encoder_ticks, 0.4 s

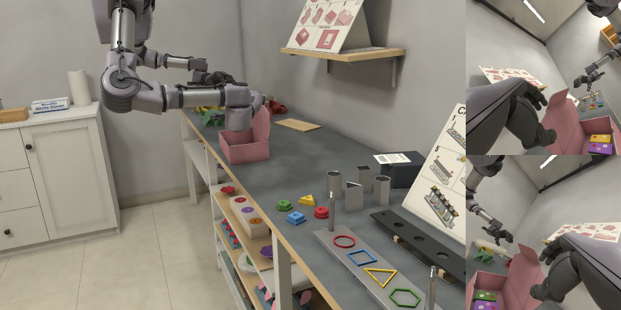R joints -17 43 105 135 -58 -87, 356 -212 1024, 20 78 -60, 36 51 78, 47, tips 15 15 125, 23 77 126, 5 78 125, -14 78 121, -35 78 109. L joints -23 48 108 142 -50 -93, 339 217 1025, 26 -76 -60, -40 48 -78, 47, tips 15 -16 124, 23 -78 126, 5 -78 125, -14 -78 122, -35 -79 110. Torso joints 598. Base. Camera 124 -1464 1318, 13 93 -33, 98 -16 -8
1855,2541,3241,3580,1391,1061,47,15,15,125,23,77,126,5,78,125,-14,78,121,-35,78,109,1782,2591,3279,3664,1475,986,47,15,-16,124,23,-78,126,5,-78,125,-14,-78,122,-35,-79,110,598,0,0,2048

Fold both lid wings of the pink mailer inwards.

1841,2565,3441,3107,1426,1310,47,15,15,125,23,77,126,5,78,125,-14,78,121,-35,79,109,1748,2640,3490,3113,1563,1325,47,15,-16,124,23,-78,126,5,-78,125,-13,-78,122,-34,-79,110,598,0,0,2048
